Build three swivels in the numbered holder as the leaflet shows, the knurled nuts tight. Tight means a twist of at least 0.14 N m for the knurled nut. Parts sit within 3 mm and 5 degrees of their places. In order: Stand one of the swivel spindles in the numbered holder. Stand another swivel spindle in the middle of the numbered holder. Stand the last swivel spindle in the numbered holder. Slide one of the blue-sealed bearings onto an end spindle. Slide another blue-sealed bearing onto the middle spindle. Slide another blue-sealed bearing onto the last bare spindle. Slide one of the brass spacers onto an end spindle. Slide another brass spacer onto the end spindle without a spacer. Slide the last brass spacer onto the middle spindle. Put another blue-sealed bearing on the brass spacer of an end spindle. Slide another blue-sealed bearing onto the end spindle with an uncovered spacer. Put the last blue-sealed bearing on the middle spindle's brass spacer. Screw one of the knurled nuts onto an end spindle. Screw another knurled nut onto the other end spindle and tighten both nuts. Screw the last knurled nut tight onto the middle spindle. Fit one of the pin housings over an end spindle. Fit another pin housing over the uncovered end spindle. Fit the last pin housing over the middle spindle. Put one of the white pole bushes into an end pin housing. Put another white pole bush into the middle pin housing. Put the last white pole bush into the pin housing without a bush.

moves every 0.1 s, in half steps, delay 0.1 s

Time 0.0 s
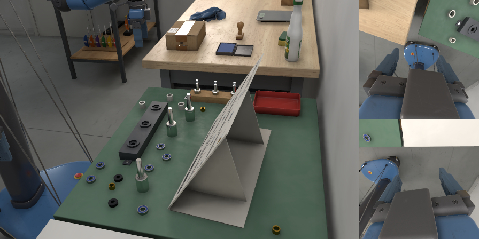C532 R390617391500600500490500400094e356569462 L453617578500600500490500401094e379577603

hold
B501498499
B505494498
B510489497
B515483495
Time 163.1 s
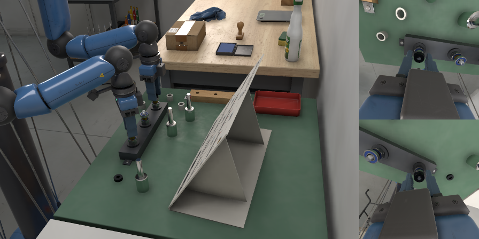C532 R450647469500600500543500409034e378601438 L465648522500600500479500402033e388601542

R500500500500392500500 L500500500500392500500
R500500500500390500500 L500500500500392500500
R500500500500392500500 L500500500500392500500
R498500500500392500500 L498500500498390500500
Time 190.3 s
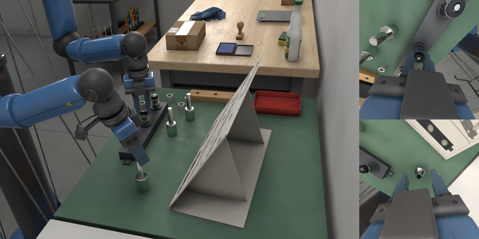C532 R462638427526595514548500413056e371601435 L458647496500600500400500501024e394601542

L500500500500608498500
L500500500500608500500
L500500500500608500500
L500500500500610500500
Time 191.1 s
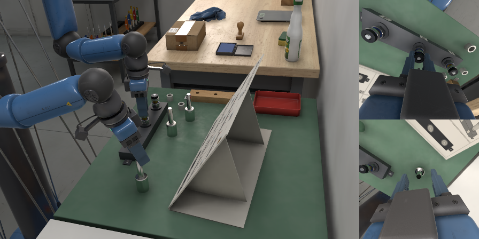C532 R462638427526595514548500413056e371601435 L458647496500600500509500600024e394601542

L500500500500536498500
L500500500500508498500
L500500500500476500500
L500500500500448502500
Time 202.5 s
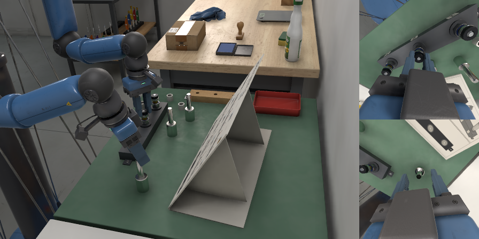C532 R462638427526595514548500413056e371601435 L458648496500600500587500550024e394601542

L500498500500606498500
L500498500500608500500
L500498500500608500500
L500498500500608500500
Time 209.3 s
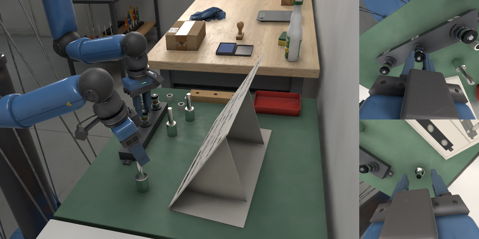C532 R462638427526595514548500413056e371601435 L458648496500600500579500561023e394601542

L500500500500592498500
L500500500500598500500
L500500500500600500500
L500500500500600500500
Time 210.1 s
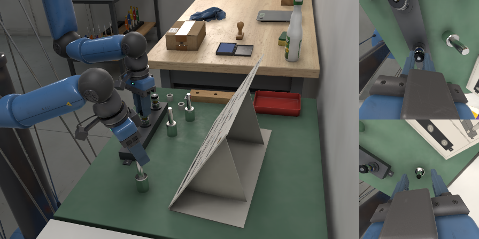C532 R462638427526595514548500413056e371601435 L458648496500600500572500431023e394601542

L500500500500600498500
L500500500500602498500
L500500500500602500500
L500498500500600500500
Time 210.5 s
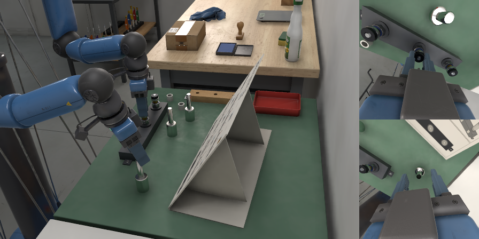C532 R462638427526595514548500413056e371601435 L458648496500600500503500400023e393601542

L500498500500600500500
L500498500500600500500
L500498500500600500500
L500498500500602500500
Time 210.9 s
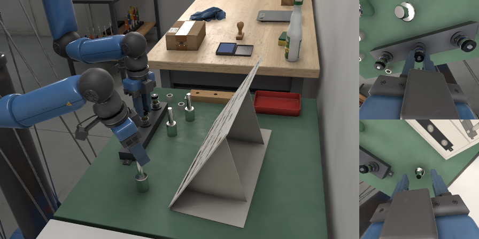C532 R462638427526595514548500413056e371601435 L458648496500600500426500432023e393601542

L500498500500600500500
L500498500500600500500
L500498500500602500500
L500498500500604498500
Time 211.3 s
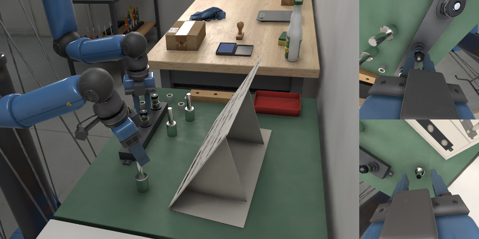C532 R462638427526595514548500413056e371601435 L458648496500600500400500502023e393601542

L500498500500606498500
L500500500500602500500
L500500500500594500500
L500500500500586500500
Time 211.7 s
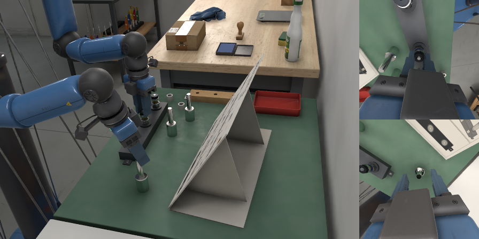C532 R462638427526595514548500413056e371601435 L458648496500600500423500564024e393601542

L498500500500576500500
L498500500500562500500
L500500500500550500500
L500500500500538500500
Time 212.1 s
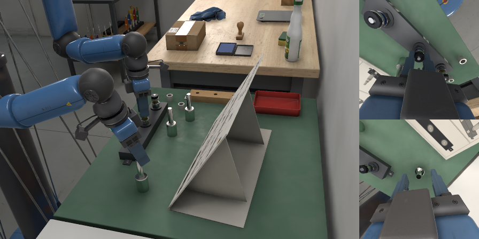C532 R462638427526595514548500413056e371601435 L458648496500600500474500597024e393601542

L500500500500526500500
L500498500500516500500
L500498500500508500500
hold
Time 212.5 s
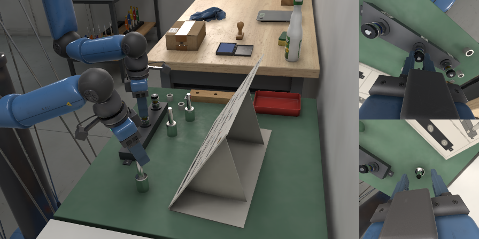C532 R462638427526595514548500413056e371601435 L458648496500600500491500600024e394601542

hold
L500500500500494500500
L500500500500488500510
L500500500500490500500
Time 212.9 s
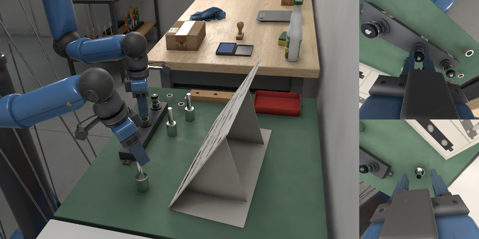C532 R462638427526595514548500413056e371601435 L458648496500600500489500599023e394601542

hold
hold
L500498500500496500506
L498498500500478500500
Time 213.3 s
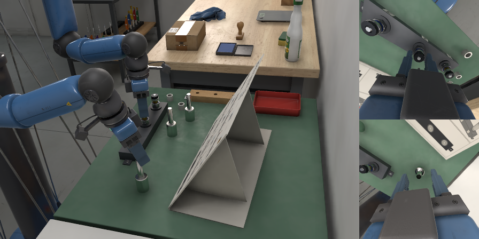C532 R462638427526595514548500413056e371601435 L458648496500600500485500599039e394601542

L500498500500454500500
L500498500500428500500
L500498500500408500500
L500498500500402500500
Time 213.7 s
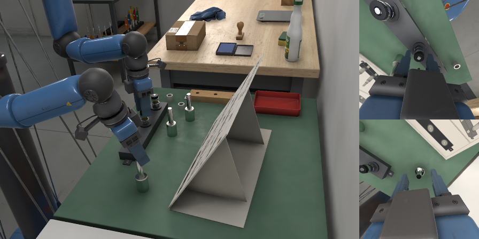C532 R462638427526595514548500413056e371601435 L458647496500600500446500584040e394601542

L500498500500400500500
L500496500500400500500
L498496500500400500500
L500498500500400500500
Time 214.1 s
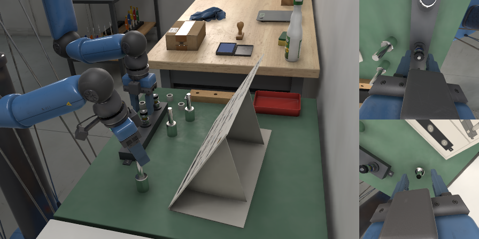C532 R462638427526595514548500413056e371601435 L458647496500600500403500523040e394601542

L500498500500400500500
L500498500500400500500
L500498500500402500500
L500498500500402502500
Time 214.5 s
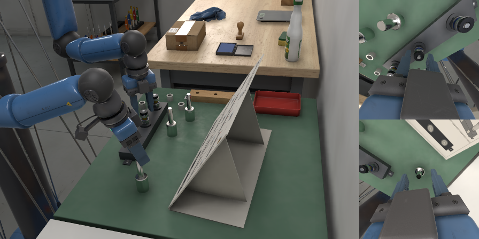C532 R462638427526595514548500413056e371601435 L458646496500600500414500450040e394601542

L500496500500400502500
L500496500500400500500
L500498500500404500500
L498498500500420500500
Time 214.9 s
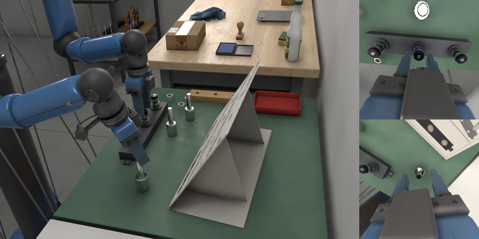C532 R462638427526595514548500413056e371601435 L458646496500600500471500404040e394601541

L500498500500440500500
L500498502500466500500
hold
L500500500
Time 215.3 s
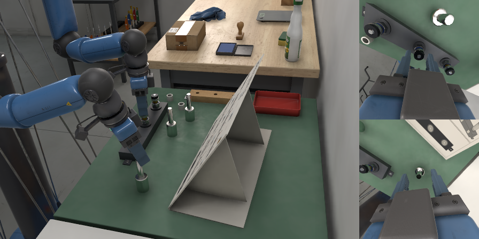C532 R462638427526595514548500413056e371601435 L458645496500600500509500400040e394601541

hold
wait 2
L498508500500500500460
L498514500
L500510500
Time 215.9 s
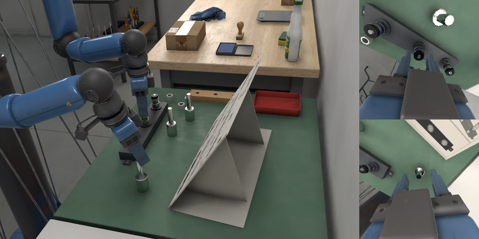C532 R462638427526595514548500413056e371601435 L458646496500600500509500400040e394601542

hold
hold
hold
hold
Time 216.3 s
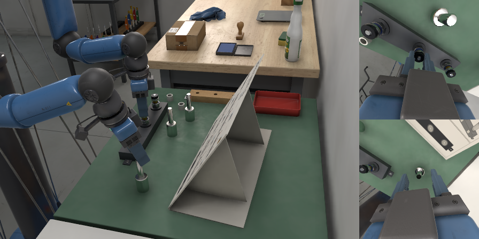C532 R462638427526595514548500413056e371601435 L458648496500600500509500400024e394601542

hold
L500498500500506500500
L500498500500514500500
L500498500500520500500
L500498500500524500500
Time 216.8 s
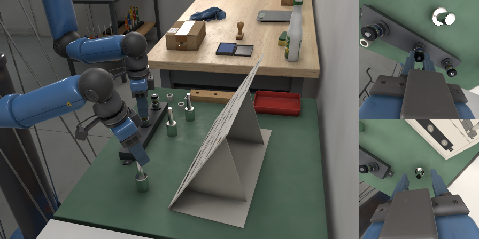C532 R462638427526595514548500413056e371601435 L458648496500600500504500400023e394601542

L500498500500530500500
L500500500500532500500
L500500500500490500500
hold
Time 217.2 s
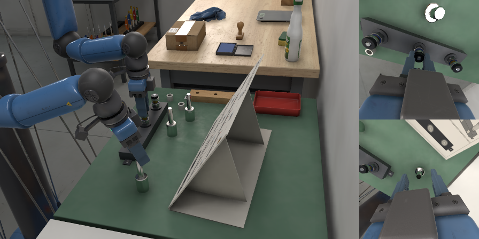C532 R462638427526595514548500413056e371601435 L458648496500600500486500401024e394601542

hold
hold
hold
L498500500500494500500
L498500500500488500512
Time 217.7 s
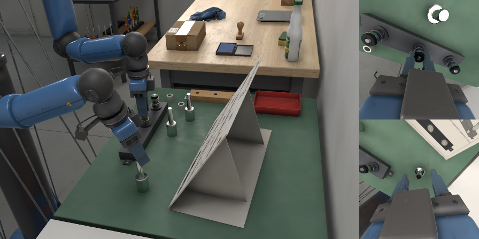C532 R462638427526595514548500413056e371601435 L458648496500600500494500400023e394601542

L500500500500490500500
hold
hold
hold
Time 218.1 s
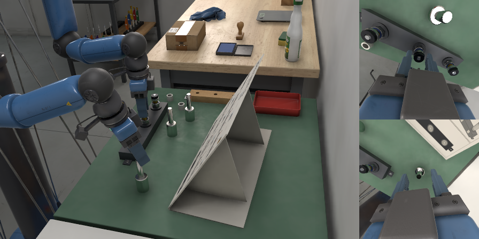C532 R462638427526595514548500413056e371601435 L458648496500600500500500400035e394601542

hold
R500516502 L504488502500500500521
R500536502 L510476504500502498500
R500558502 L530472511500502496500
R500572502 L551474522500504494500
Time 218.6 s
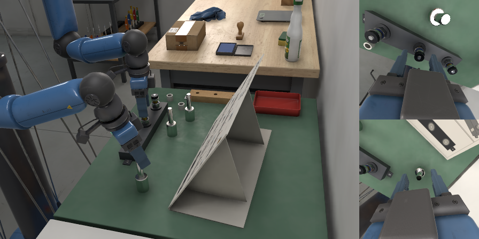C532 R462642427526595514548500413056e370601435 L459645496501600500499500400056e394601541

R500570502 L571474529498504492500
R500558502500500500460 L583476534500504490500
R500540502500500500460 L588480536500504490500
R500524500500500500460 L586484536500504490500
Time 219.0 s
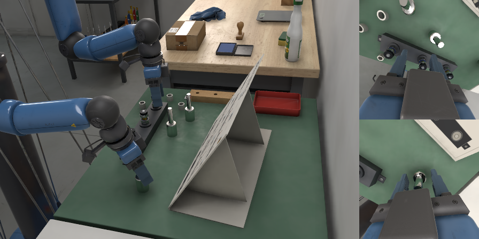C532 R462656428526595515549500413056e369601435 L473639502506600499497500400056e401601537

R500512500 L583488534500504490500
R498502500500500500460 L573492531500504492500
R498500500500500500467 L553500522500504492500
L533508514
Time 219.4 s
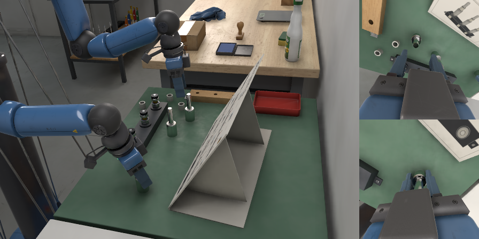C532 R462660428526595515549500413033e369601435 L489637509512599499494500400056e411600535

hold
L504500500
hold
hold
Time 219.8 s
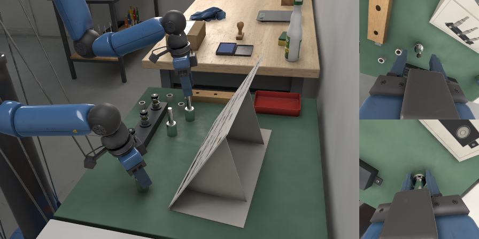C532 R462660428526595515549500413033e368601435 L496638511514599499492500400056e413600534

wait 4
R498500500
hold
hold
R498484500
R498466504500502500500
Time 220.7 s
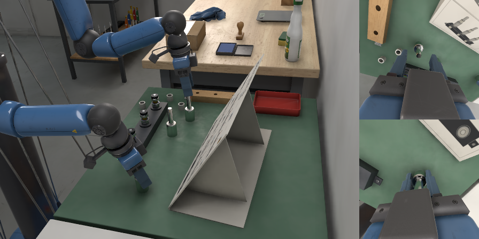C532 R462660428526596515549500413033e368601435 L496638511515599499492500400056e413600534

R497446514
R493434528500504500500
R488434549500504500500
R485444567500504500500
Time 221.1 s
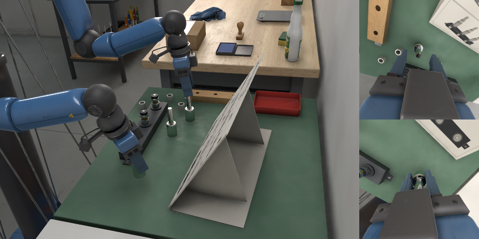C532 R461649431526595514547500412033e367601435 L496638511514599499492500400056e413600534

R480456579500506500500
R478468587
R478476593502504500500
R478482591502506500500
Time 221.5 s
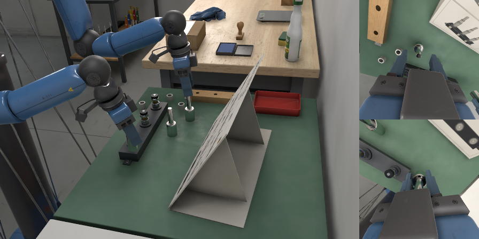C532 R457639448527596512543499410033e363601434 L496638511514599499492500400056e413600534

R480486583
R483492571502502500500
R488500549502502500500
R493506530
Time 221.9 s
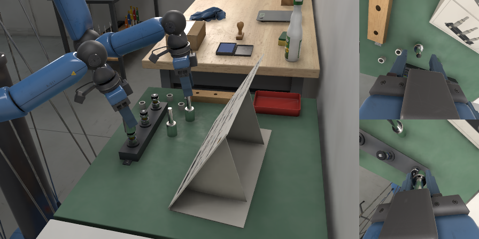C532 R452637466527595512540500409033e364601432 L496638511515599499492500400056e413600534

R497506514
hold
hold
hold
R498500502
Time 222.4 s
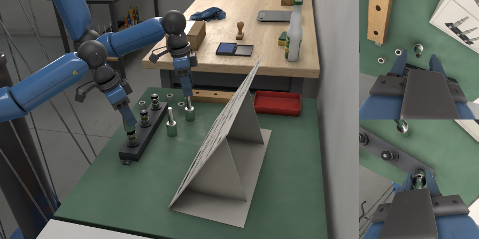C532 R451638470527595512540500408033e364601432 L496638511515599499492500400056e413600534

R500504502
R500508500
R500508500
R498510500
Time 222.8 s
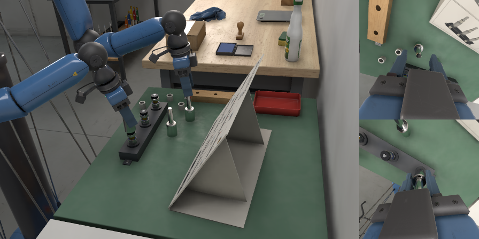C532 R451639470527595512540500408033e364601432 L496638511515599499492500400056e413600534

R498510500
R500508500
R500508500
R500508500
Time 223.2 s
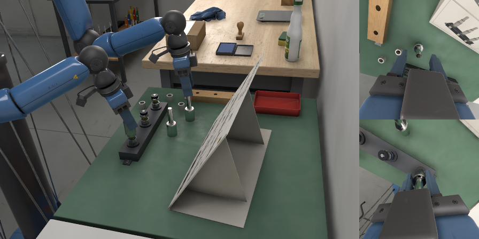C532 R451641470527595512540500408033e363601432 L496638511515599499492500400056e413600534

R500508500
R498508500
R498508500
R500508500
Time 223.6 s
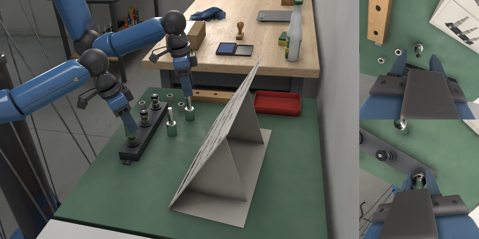C532 R451644470527595512540500408033e363601431 L496638511514599499492500400056e413600534

R500508500
R500508500
R498508500
R498508500
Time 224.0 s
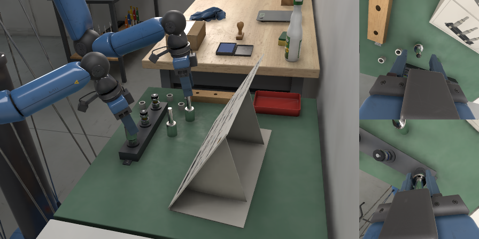C532 R452646470527595512540500408033e363601431 L496638511515599499492500400056e413600534

R500508500
R500510500500502500510
R500510500
R500506500
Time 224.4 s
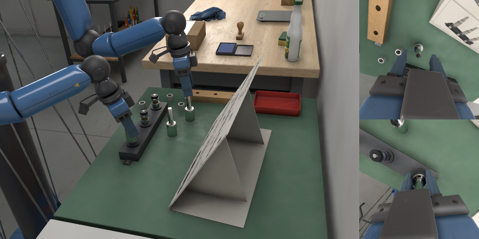C532 R452648470527595512539500408033e362601431 L496638511515599499492500400056e413600534

R500502500
hold
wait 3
R498484500500500500513
R498464500
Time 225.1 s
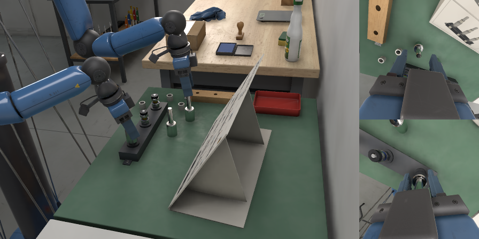C532 R452649470528595512539500408043e362601431 L496638511515599499492500400056e413600534

R500442500
R500426500 L500502500
R498426498 L500516500
R494442494498500504500 L500534500
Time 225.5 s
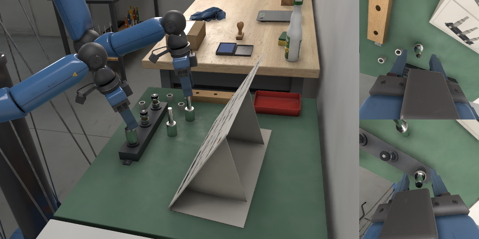C532 R451637470528595512539500408056e364601432 L496638511515599499492500400056e413600534

R483470479496500508500 L498556500
R470498463495500512500 L500572500
R462524448495500514500 L498570498
R463540438493500516500 L498556498500500498460
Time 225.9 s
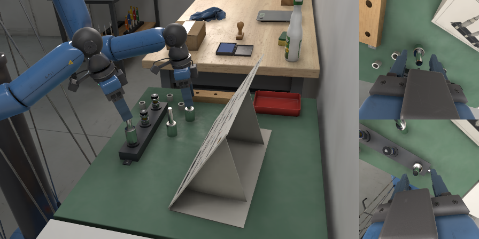C532 R448630465523597510539500408056e364601432 L496650511514599499492500400056e411600535

R477544433491500518500 L498540500500502498460
R497544434491500518500 L500526500500502500460
R521544437491500516500
R535542440491500516500 L502502502500498500460
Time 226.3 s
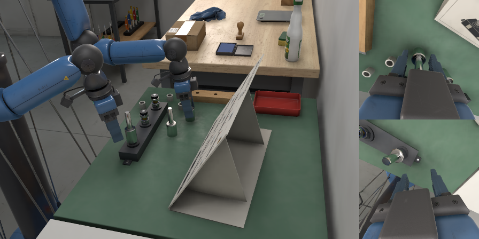C532 R443638453512599505539500408056e361601433 L495659511515599499492500400053e411600535

R530530453493500514500 L500500500500500500467
R521518469496500508500 L500500500
R511508484
R502502496498500500500
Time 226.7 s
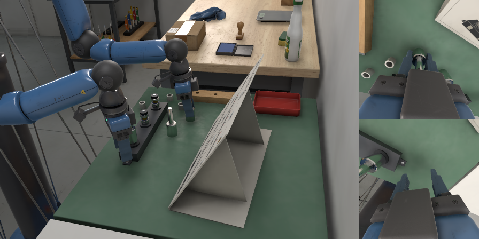C532 R449646441500600501540500408056e370601435 L496660511515599499492500400033e411600535

hold
hold
hold
hold
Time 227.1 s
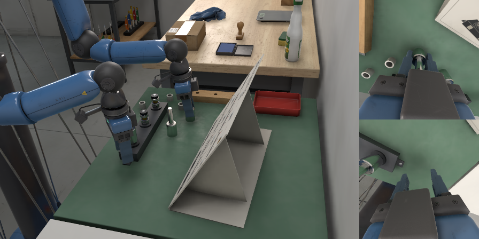C532 R449646440500600500540500408056e370601435 L496660511515599499492500400033e411600535

L498484500
L496466502500502500500
L488444503500506498500
L476430509500508500500
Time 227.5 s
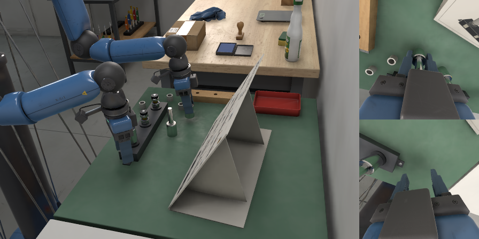C532 R449647440500600500540500408056e370601435 L495655511515599499490500400033e410600535

L457430516500510500500
L439440521500510500500
L425452527500510500500
R500498500 L417464530500510502500
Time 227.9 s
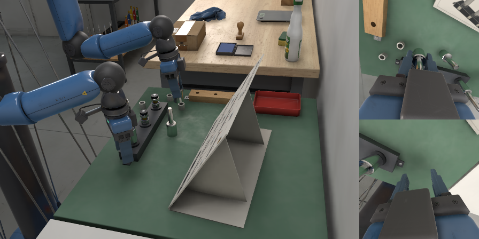C532 R449647440500600500540500408056e370601435 L484641515515599497483500401033e402601538

L421478530500510502500
L433488525500508500500
L451498518500506500500
L471504511
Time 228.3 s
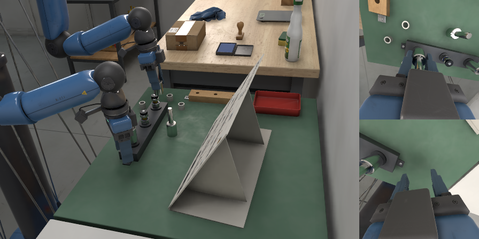C532 R449646440500600500540500408056e370601435 L468637521515599496476500403033e387601542

L488504505
L496502502
hold
hold
